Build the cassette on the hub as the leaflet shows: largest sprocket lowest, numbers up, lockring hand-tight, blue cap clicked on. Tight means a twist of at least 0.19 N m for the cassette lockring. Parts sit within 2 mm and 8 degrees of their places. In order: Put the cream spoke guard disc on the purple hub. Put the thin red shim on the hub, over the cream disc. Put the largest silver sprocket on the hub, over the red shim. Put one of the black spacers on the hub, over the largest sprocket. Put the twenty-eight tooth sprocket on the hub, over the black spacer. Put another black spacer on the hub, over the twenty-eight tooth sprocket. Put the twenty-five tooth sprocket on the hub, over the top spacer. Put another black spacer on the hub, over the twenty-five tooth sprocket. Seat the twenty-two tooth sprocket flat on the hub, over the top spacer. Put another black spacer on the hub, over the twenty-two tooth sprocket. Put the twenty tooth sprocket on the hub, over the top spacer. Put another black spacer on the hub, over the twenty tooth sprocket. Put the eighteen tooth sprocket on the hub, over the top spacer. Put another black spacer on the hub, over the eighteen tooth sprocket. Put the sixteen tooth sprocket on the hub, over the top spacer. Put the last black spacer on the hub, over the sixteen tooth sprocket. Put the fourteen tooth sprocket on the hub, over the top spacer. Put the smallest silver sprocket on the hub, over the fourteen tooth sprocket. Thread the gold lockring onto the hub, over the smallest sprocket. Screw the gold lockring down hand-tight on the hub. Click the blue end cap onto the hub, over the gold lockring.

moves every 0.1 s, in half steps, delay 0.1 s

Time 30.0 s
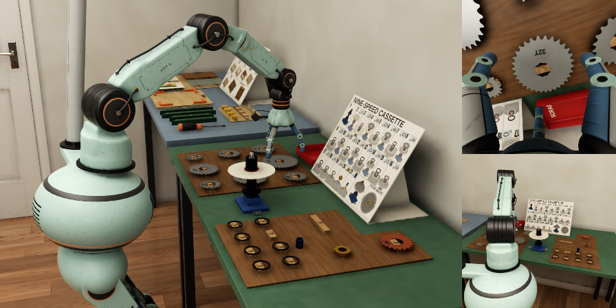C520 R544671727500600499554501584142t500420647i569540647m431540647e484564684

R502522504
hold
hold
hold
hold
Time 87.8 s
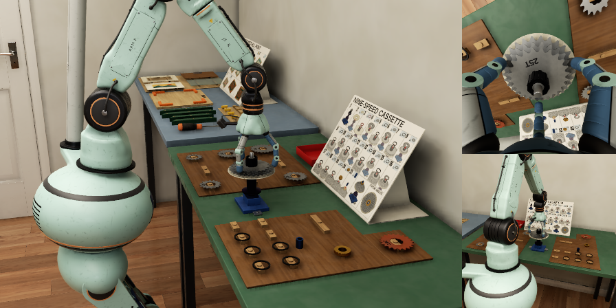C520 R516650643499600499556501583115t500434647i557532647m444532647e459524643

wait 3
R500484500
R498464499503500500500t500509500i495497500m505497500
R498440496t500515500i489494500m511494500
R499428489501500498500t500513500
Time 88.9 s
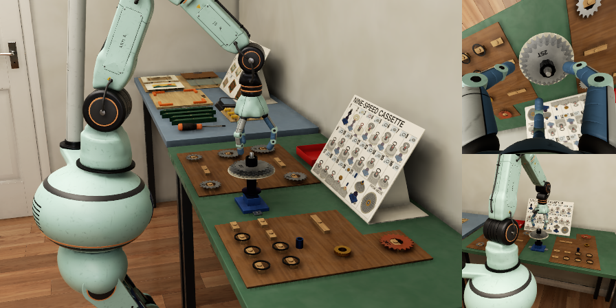C520 R515636634501600500558499582082t500448647i541524647m459524647e448519639

R491522434t500508500i490495500m510494500
R492532440499502502500t500512500i496498500m504497500
R492538443t500512500i496498500m504497500
R492542443t500502499i497498499m503498499
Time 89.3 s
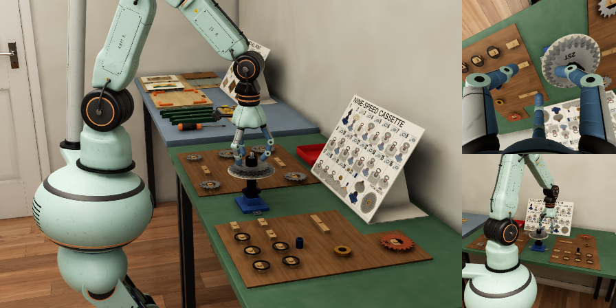C520 R513641620500600501559499581061t500458647i532519647m468518647e452521635

R492540445498502499500t500501500i494496499m507497499
R493542444t500502500i499499500m502500500
R493542444t500506500i498498500m503499500
R493542444t500504500i502501500m498501500
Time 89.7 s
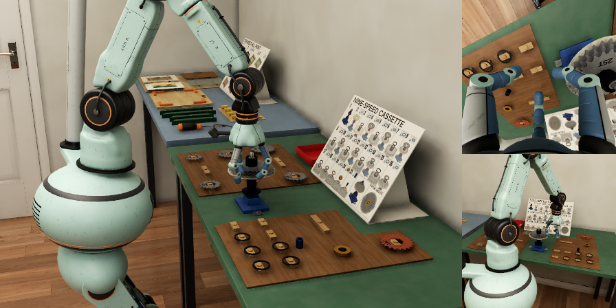C520 R511650608500600501559499580052t500462646i528516646m472516646e459524629

R492540445i502501500m498501500
R491542444498502499500
R492542445
R492544445
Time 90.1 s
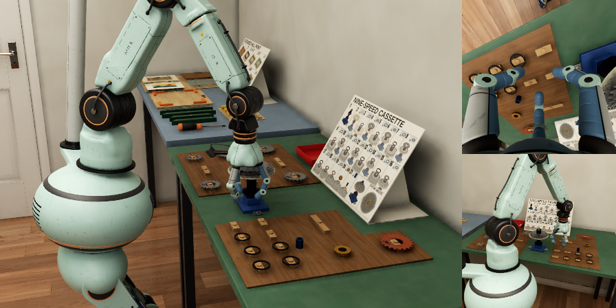C520 R509659596500600501560499580053t500465646i530517646m470517646e465529621

R493546448
R493550457
R497548472
R497540488
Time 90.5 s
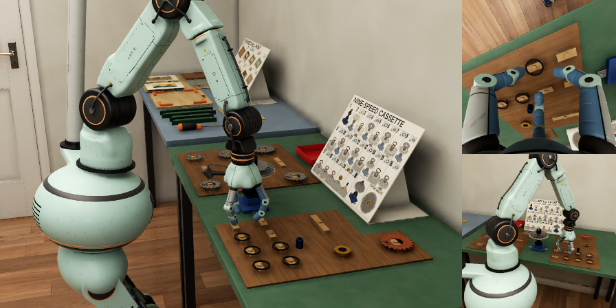C520 R508670585500600501560499580053t500465646i530517646m470517646e472535613

R500522497
hold
R499500502500502500500
hold
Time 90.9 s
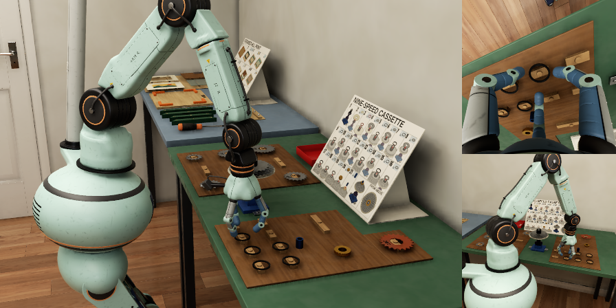C520 R508674584500600500560500580053t500465646i530517646m470517646e473537612

R500502500
R500512500
R500524500
R502528501
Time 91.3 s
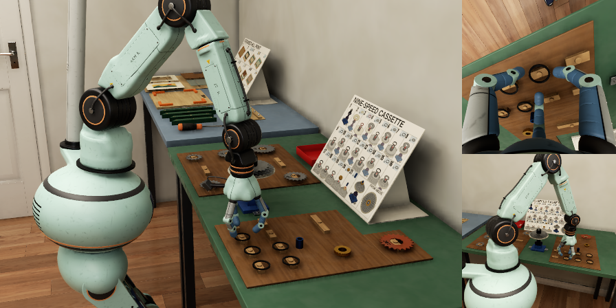C520 R508676584500600500561500579053t500465646i530517646m470517646e475539611

R500526500
R500516500
R500504500
hold
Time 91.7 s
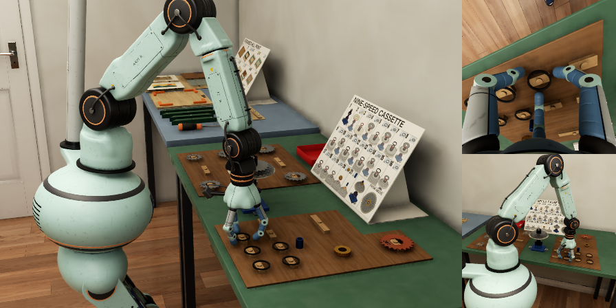C520 R508680585500600500561500579053t500465646i530517646m470517646e477541610

Rt500504500i496498500m503498500
hold
Rt500505500m503498500
Rt500504500i496498500m503498500
Rt500504500m503498500
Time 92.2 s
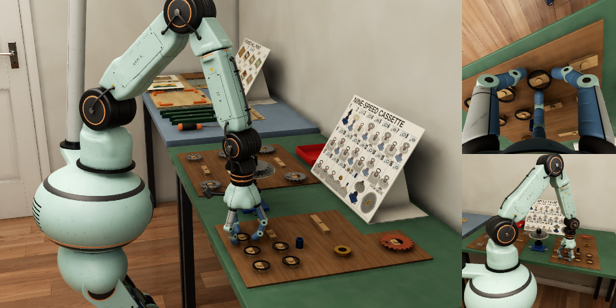C520 R508680585500600500561500579045t500469646i527515646m473516646e477541610

Rt500504500i497498500m503498500
Rt500504500i497498500m503498500
Rt500505500i501500500m503498500
Rt500502499i497498499m503498499
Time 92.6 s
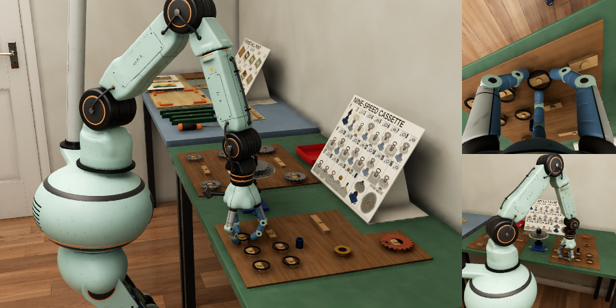C520 R508680585500600500561500579039t500473647i524514647m475514646e477541610

Rt500502499i496498499m504498499
hold
Rm503498499
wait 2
R500486500
R500470500
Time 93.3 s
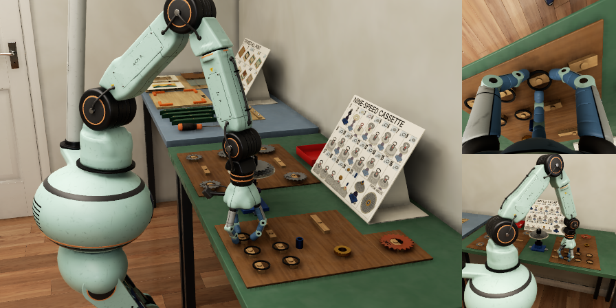C520 R508679585500600500561499579039t500473646i524514646m476514646e476540611

R500450503500498500500
R501434511499496502500
R506430535499494502500
R509432563502492501500
